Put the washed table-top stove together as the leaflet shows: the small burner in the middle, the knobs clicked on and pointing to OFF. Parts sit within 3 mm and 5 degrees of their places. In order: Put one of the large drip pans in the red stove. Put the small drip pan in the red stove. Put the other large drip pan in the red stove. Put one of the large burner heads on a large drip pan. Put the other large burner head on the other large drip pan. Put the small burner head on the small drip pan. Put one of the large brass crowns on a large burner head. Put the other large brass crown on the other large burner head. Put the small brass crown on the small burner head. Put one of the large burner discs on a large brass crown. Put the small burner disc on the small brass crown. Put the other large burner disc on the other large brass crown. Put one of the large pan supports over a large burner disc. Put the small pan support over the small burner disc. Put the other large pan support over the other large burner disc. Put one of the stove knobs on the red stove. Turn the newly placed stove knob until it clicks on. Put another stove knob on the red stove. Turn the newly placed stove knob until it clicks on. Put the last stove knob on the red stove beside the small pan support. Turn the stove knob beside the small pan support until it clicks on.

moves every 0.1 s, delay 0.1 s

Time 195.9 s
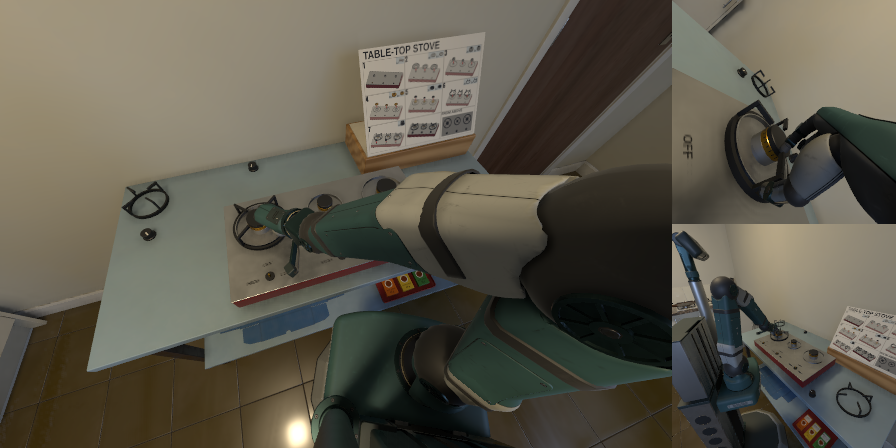C557 R457630333486592537416469545030t515515624i515576625m507544563e536527261

Ri500507500m500500506
Rt500497500m500500506
Rm500500506
R500494500m500500505
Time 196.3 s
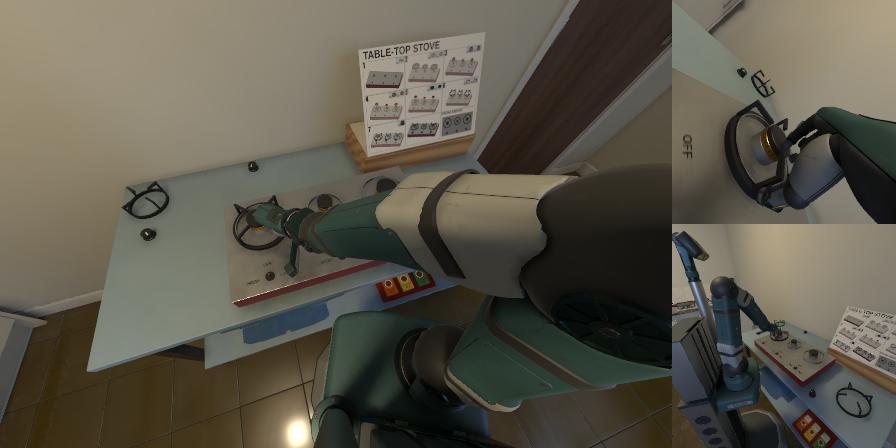C557 R457630333486592538417469545039t515509624i515583625m507544569e536527261

R500483500m500500504
R494474494500498500500
R483472485501494499500
R472478477501490499500t500502500i500498500
